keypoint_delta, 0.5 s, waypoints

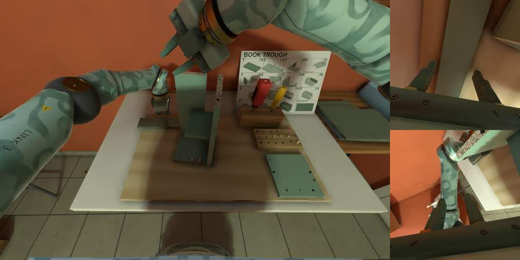R -52 158 336, -66 64 38, 56 77 -33, 35. L -134 493 484, 1 100 0, 0 0 -100, 70. Base. Head 0 50. Camera 556, 0 77 64, 100 0 0

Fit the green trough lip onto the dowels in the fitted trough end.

R500500500 L504527501500500501500500501 B500500500
